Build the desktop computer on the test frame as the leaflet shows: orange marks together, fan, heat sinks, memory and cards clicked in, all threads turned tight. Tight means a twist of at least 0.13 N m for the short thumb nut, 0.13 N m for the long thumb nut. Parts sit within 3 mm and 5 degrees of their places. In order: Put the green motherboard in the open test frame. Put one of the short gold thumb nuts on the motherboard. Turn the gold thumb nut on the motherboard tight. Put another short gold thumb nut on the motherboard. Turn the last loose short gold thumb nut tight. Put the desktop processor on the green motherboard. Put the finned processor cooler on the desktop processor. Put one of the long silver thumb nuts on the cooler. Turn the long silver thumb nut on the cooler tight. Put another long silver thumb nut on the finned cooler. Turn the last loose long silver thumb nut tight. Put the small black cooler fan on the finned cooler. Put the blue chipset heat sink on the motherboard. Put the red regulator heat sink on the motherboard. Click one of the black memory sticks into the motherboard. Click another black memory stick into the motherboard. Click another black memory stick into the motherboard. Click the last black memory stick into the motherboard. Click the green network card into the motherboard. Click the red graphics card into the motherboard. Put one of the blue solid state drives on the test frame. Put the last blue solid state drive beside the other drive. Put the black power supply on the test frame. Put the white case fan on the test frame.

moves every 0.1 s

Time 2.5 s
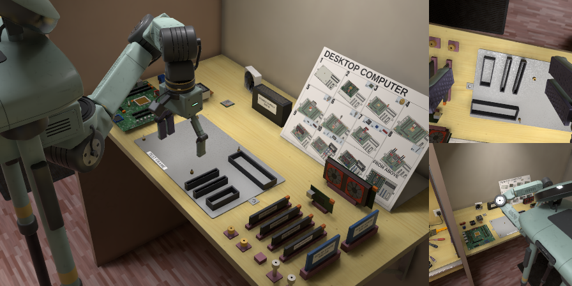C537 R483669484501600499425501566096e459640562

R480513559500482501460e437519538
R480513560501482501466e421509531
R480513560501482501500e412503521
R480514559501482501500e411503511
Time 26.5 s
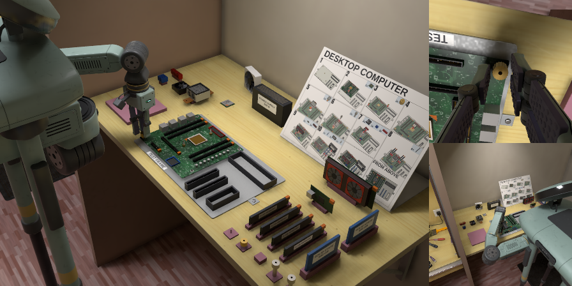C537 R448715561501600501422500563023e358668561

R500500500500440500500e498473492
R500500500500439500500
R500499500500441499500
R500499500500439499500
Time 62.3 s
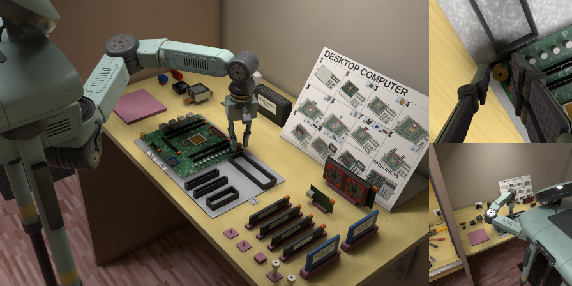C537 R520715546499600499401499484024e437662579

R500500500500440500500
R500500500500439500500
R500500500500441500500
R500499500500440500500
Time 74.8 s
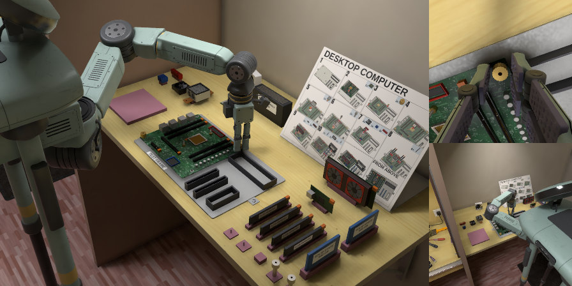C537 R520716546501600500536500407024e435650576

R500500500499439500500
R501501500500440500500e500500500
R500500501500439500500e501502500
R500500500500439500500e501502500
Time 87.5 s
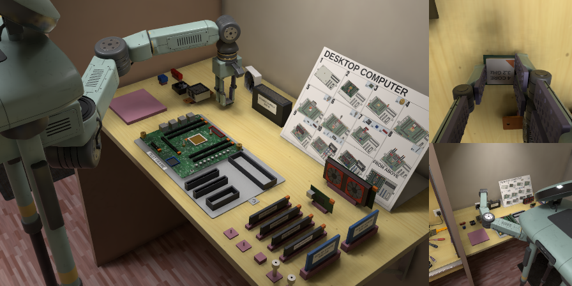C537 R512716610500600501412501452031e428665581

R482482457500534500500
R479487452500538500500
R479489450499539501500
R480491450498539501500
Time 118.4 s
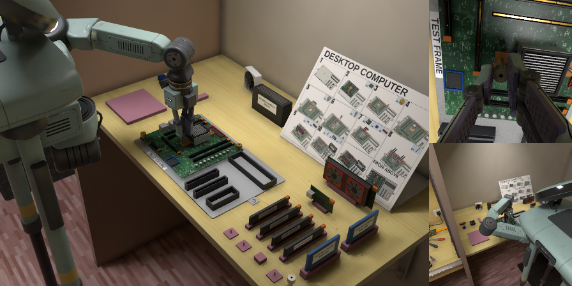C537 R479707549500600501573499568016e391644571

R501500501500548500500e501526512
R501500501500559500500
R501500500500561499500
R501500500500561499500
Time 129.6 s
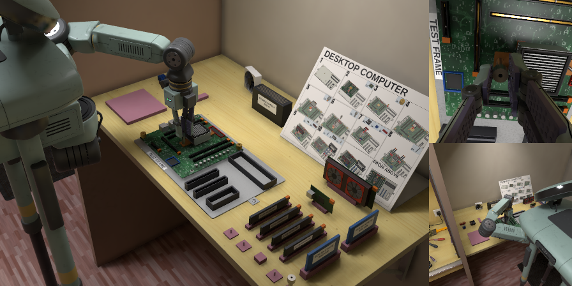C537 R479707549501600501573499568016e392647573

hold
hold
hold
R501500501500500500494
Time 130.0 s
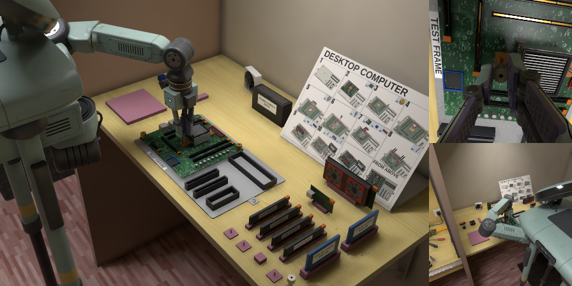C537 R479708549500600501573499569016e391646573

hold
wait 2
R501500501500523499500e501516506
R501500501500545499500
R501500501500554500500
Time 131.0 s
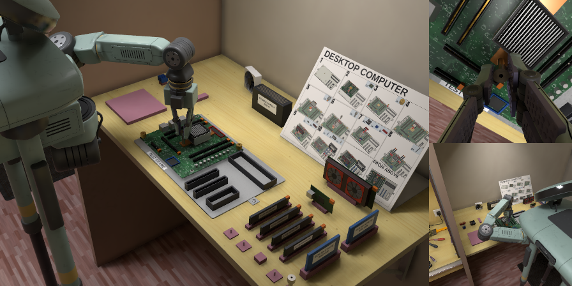C537 R479708550501600500593499464015e394661578

R501500500500554500500
R501500500500553500500e500502501
R500500500499554500500e501501500
R500500500499554500500e499496499
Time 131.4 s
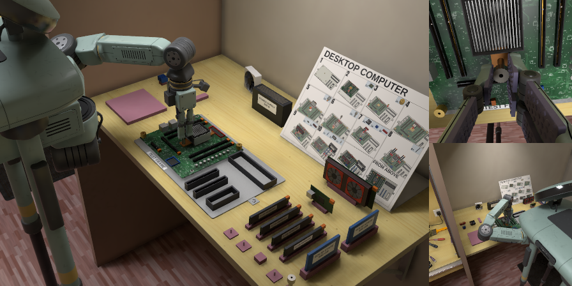C537 R479708550500600499539499408015e395662578

R500500499500554500500e500501501
R500500499500554500500e501495499
R500500499499554500500e500499500
R500500500499553500500e499496499
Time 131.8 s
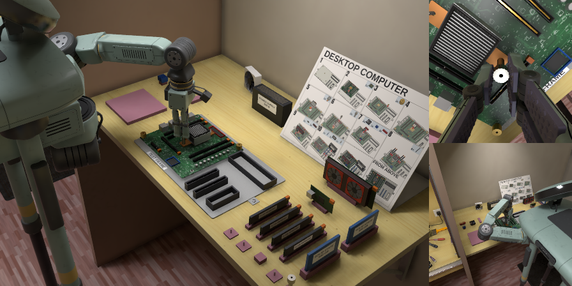C537 R479708550500600499461499408015e395661578

R500500500500554500500
R499500500500553500500e501500500
R499500500500553500500e502498499
R499500500500544500500e501500500
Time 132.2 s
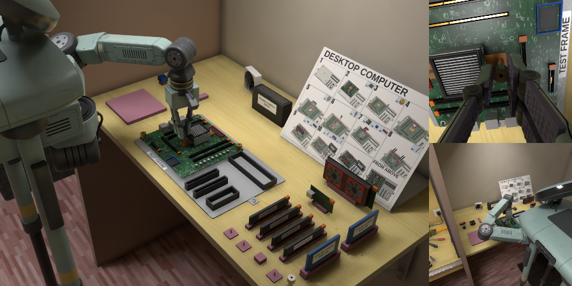C537 R479708550499600499411499454015e395660578

R499500500500536500500e498494498
R499500500500531500500
R499500500500529500500e502502500
R499500500500529501500
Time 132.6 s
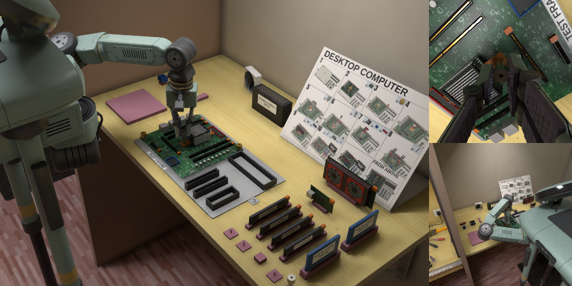C537 R479708549499600500401499511015e395660578

R499500500500529500500e499494498
R499500501500530500500
R499500501501528500500
R499500501501521501500
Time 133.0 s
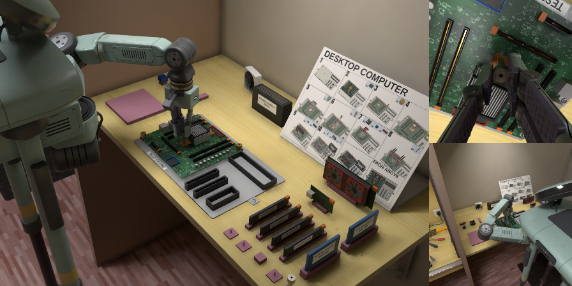C537 R479708549500600500412500547016e395661578

R500500500500497500500
hold
hold
hold
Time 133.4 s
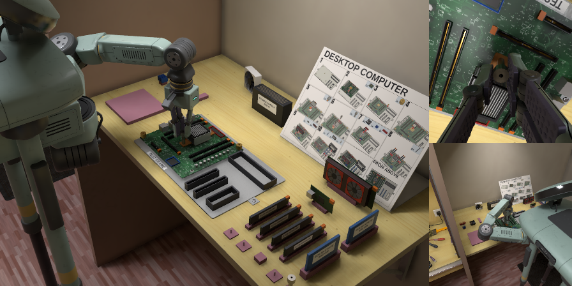C537 R479708549500600500413500549015e395661578

hold
R500500501500499500511
hold
hold
hold
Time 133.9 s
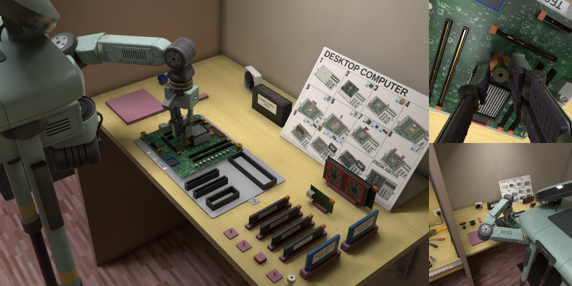C537 R479708550500600500412500548027e395661578

R500499499
R501489497
R503479493500498500504
R512479476500492500500
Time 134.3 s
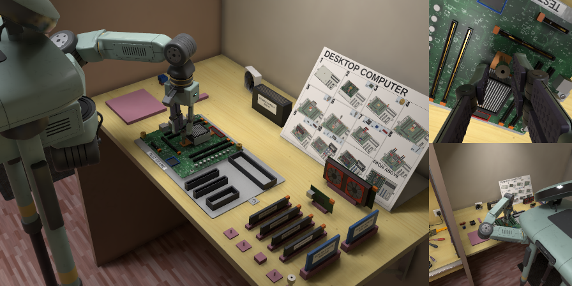C537 R480704549500600500412500548027e396658578

R521486458500486500500
R527492446500482500500e546465495
R528497443499481500500e554475495
R529499441499481500500e564490497
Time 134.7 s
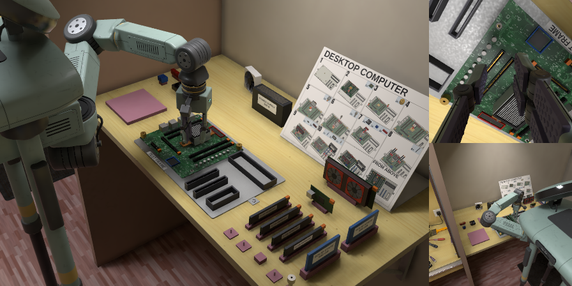C537 R490699527500600501403499525031e415646576

R530500442499481500500e569500495
R529500442499480499500e570504489
R529499442500480499500e568500482
R529499442500481499500e568502476
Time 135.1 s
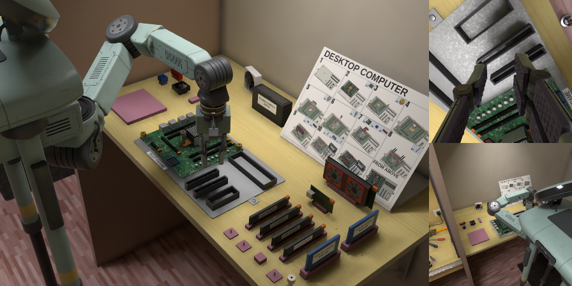C537 R502698502499600501400500495031e445645571

R529500442499481499500e565506471
R530500441499480500500e562505465
R529500442499481500500e554498459
R529500441499480499500e553504455
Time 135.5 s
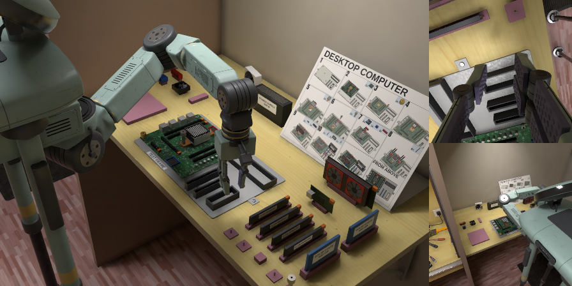C537 R513698480499600500404499471031e472645555

R529500442500480499500e547503453
R530500441500481499500e540497448
R531499441499481499500e534495446
R531499441499480499500e534508445
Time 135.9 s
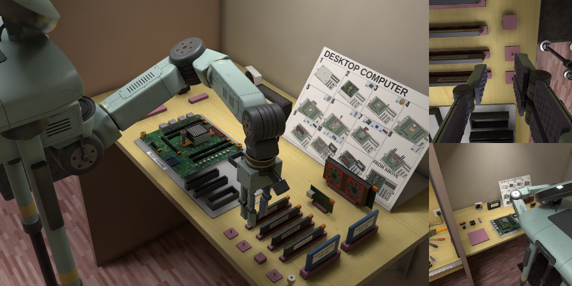C537 R527698452499600500419499442031e490645533

R530500442500480499500e530511443
R529504443500481499500
R528507446500482498500
R520514461499487499500
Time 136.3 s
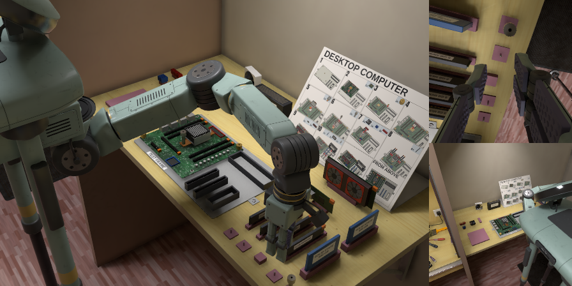C537 R537698430499600501436500424031e500648508

R513521477499492499500
R507517492
hold
hold
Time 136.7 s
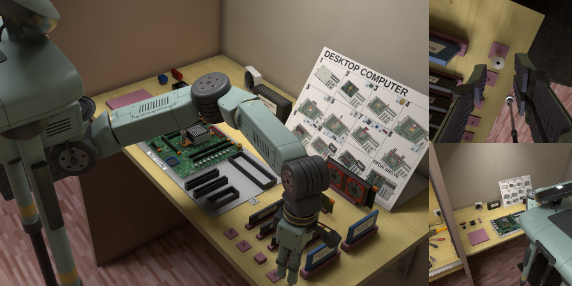C537 R542705421500600500444500417031e502651502

hold
R502508501
R503515501
R502518501
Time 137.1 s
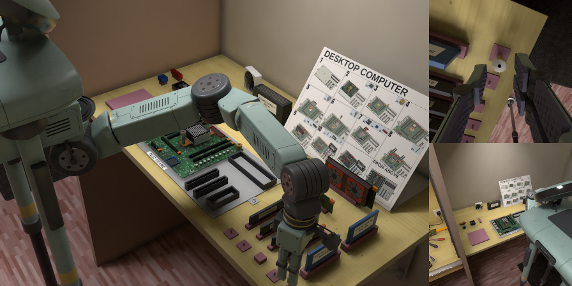C537 R543708421500600500444500417031e502653502

R501515500500500500478
R500509500
hold
hold
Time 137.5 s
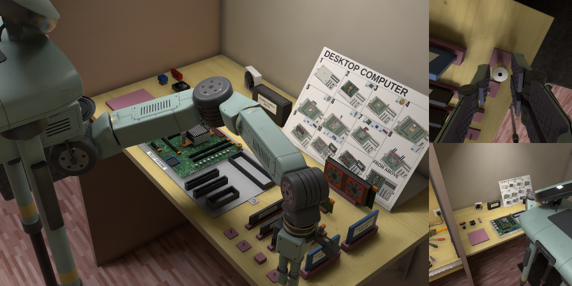C537 R543712421500600500444500417020e503655502

hold
hold
hold
hold
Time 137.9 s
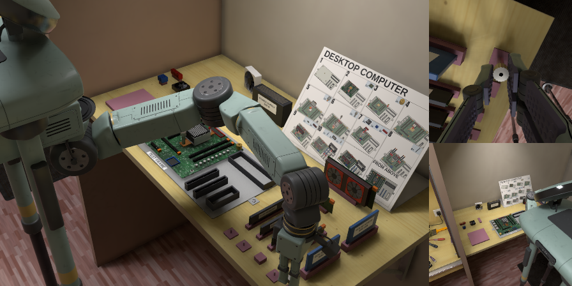C537 R543712421500600500444500417016e503655502

R500489501500499500500
R499478506500496500500
R493472522500487500500
R487473539500477500500
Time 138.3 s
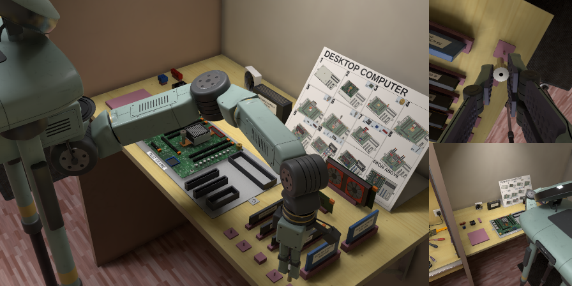C537 R542704425501600500451500413015e501650506

R484480552500469500500e483486549
R482488558500464501500e482498555
R481494561500462501500e477499556
R481496562500462501500
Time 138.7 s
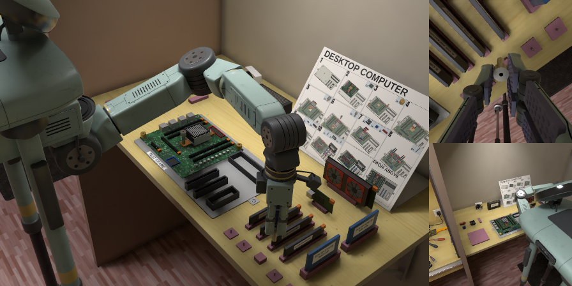C537 R535698449501600499499499400015e492647529

R480497562501462501500e469500551
R481497561501462502500e467506549
R481497561500462502500e461501546
R481497561500463501500e455494541
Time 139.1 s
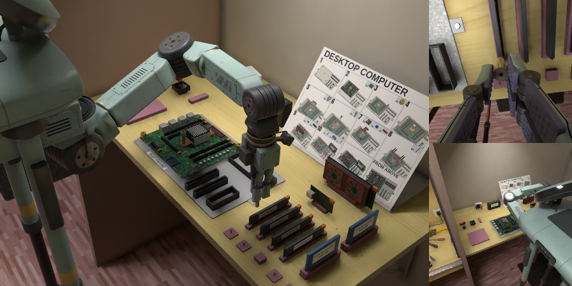C537 R527697475501600500552499415015e477646551

R481496562501462500500e451492538
R481496561500462501500
R481497561500462501500e450499530
R481497562500462501500e453511529
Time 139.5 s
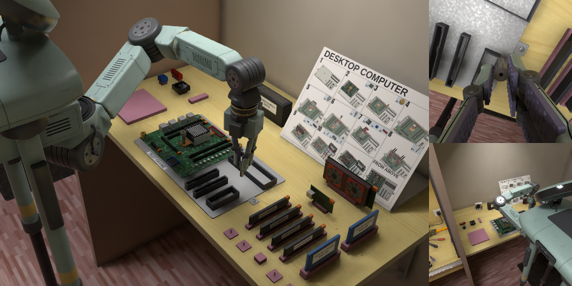C537 R518695502501600500590499456015e455644566

R481497560501463501500e454508523
R481497560501463501500e451500517
R481497561501462500500
R482497561500463500500
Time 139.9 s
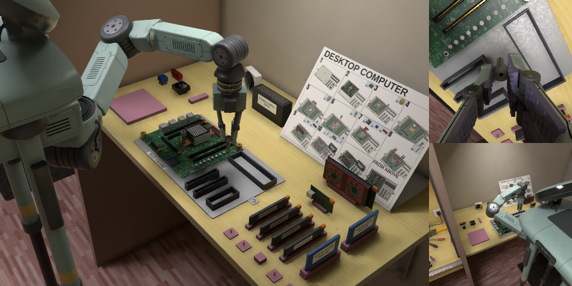C537 R511694524500600500600500503015e434646574

R482498561500463501500
R482499559500464501500
R482505558501464500500e464500501
R483512554501467500500e470504501
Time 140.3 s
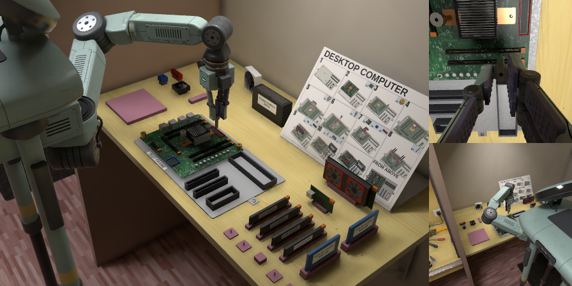C537 R503694554500600500579500562015e416645576

R488520536501478500500e481507502
R495523518501489500500
R499516506501496500500
R500506501
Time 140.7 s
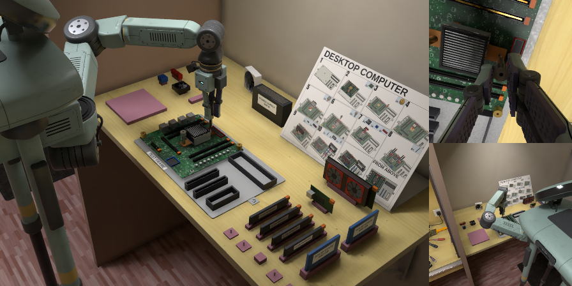C537 R499702564500600500563500578015e410648577

R500500500500500500500
R500500500
hold
R500502499501500499500
R499503499
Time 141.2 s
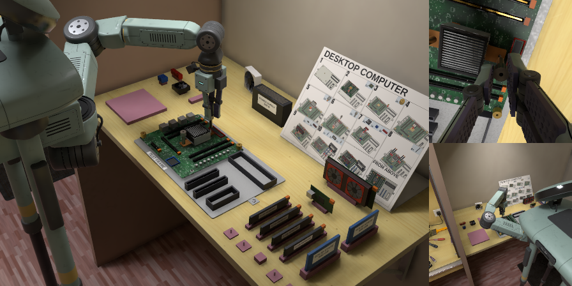C537 R499703564500600501563499578015e410648577

R499504499
R500505500
R500506500
R500506500
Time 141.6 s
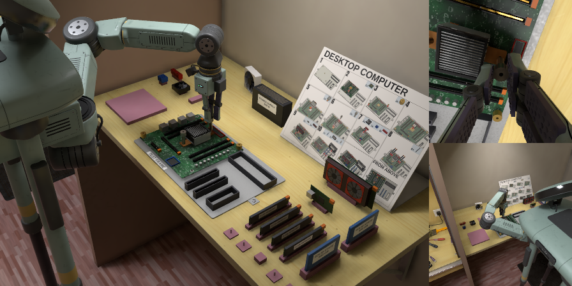C537 R499705564501600501563499578015e410649577

R500505500
R500504500
hold
R500501500
hold
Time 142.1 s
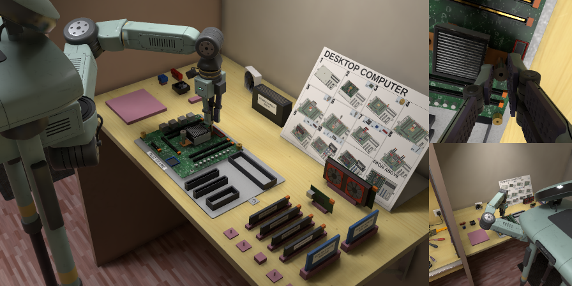C537 R499706564501600501563499578015e410649577

hold
R500500501500525500505
R499500501500550500500
R499500501500560499500
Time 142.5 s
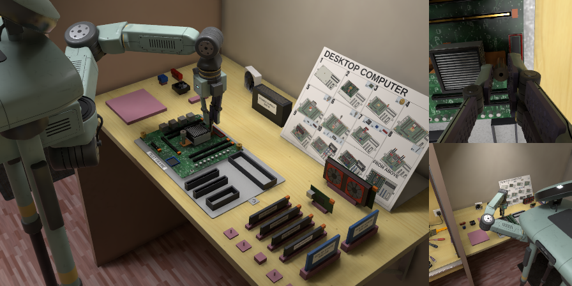C537 R499706564501600501591499541016e410653578

R500500501500560499500e501522506
R500500501501560500500
R500500501501560500500
R500500501500560500500e501511503
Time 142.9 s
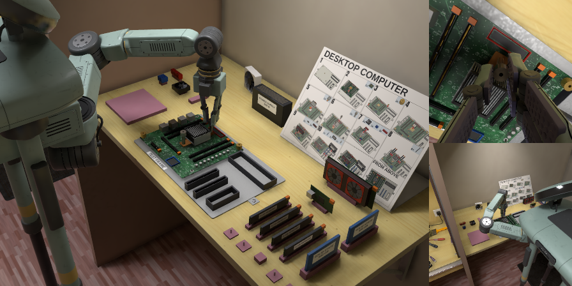C537 R499706564501600500589499454016e411661581

R500500501500561500500e501500500
R500500501500560500500
R500500501500561500500e501496499
R500500501500561500500
